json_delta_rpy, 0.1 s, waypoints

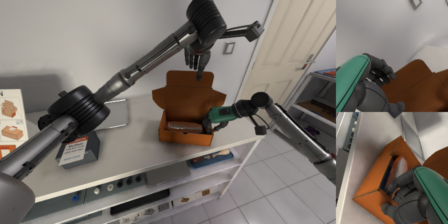R 534 -115 974, 25 11 -96, -3 99 11, 4, tips 18 35 124, 29 53 126, 4 54 125, -12 55 121, -28 51 109. L 572 -29 1218, 33 0 -94, -94 -1 -33, 44, tips 15 -17 125, 21 -76 125, 4 -76 125, -12 -77 122, -27 -79 109. Base. Head 9 33. Camera 119 14 1370, 79 12 -60, 15 -99 -1

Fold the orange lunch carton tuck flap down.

{"right": {"position": {"x": -0.9, "y": -0.3, "z": -6.4}, "rotation": {"roll": -0.1, "pitch": 0.1, "yaw": 0.1}, "grip": 0.00, "thumb": {"thumb_x": 1.3, "thumb_y": 31.8, "thumb_z": -15.1}, "index": {"index_x": -10.2, "index_y": -17.6, "index_z": -8.5}, "middle": {"middle_x": 0.6, "middle_y": -7.3, "middle_z": -3.5}, "ring": {"ring_x": 0.1, "ring_y": -2.0, "ring_z": -1.0}, "little": {"little_x": 0.1, "little_y": 0.0, "little_z": 0.0}}, "left": {"position": {"x": -0.3, "y": -1.3, "z": 0.5}, "thumb": {"thumb_x": 0.0, "thumb_y": -0.3, "thumb_z": 0.0}, "index": {"index_x": 0.0, "index_y": -0.1, "index_z": 0.0}, "middle": {"middle_x": 0.0, "middle_y": -0.5, "middle_z": -0.7}, "ring": {"ring_x": 0.0, "ring_y": 0.2, "ring_z": 0.0}, "little": {"little_x": 0.0, "little_y": -0.2, "little_z": 0.0}}, "base": {"forward": 0.1, "left": -0.2, "turn_left": 0.1}, "head": {"pan": 0.2, "tilt": 0.0}}
